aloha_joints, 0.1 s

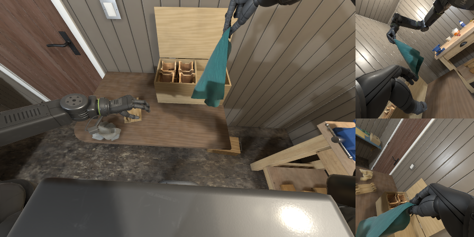R joints 104 53 -67 114 90 -70 28, 486 -111 472, 20 17 -97, 74 62 26, 0, tips 13 37 105, 23 40 105, 4 41 105, -9 36 47, -18 35 42. L joints 76 85 -98 129 156 -23 -88, 389 161 222, 20 -53 -82, -28 77 -57, 49, tips 13 -8 104, 20 -70 105, 5 -70 105, -8 -34 55, -18 -32 50. Torso joints 757. Base. Head 3 57. Camera 122 4 613, 54 3 -84, 5 -100 0
[1.327, 1.487, -1.703, 2.249, 2.718, -0.403, -1.537, 0.61, 0.013, -0.008, 0.104, 0.020, -0.070, 0.105, 0.005, -0.070, 0.105, -0.008, -0.034, 0.055, -0.018, -0.032, 0.050, 1.813, 0.925, -1.171, 1.997, 1.564, -1.216, 0.486, 0.00, 0.013, 0.037, 0.105, 0.023, 0.040, 0.105, 0.004, 0.041, 0.105, -0.009, 0.036, 0.047, -0.018, 0.035, 0.042, 0.757, 0.000, 0.000, 0.000, 0.051, 1.002]

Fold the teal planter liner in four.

[1.328, 1.487, -1.702, 2.253, 2.711, -0.398, -1.538, 0.61, 0.012, -0.009, 0.104, 0.020, -0.070, 0.105, 0.005, -0.070, 0.105, -0.008, -0.034, 0.055, -0.017, -0.032, 0.050, 1.816, 0.920, -1.174, 1.999, 1.555, -1.220, 0.501, 0.00, 0.015, 0.060, 0.095, 0.016, 0.029, 0.100, 0.004, 0.032, 0.100, -0.009, 0.036, 0.047, -0.018, 0.035, 0.043, 0.757, 0.000, 0.000, 0.000, 0.051, 1.001]
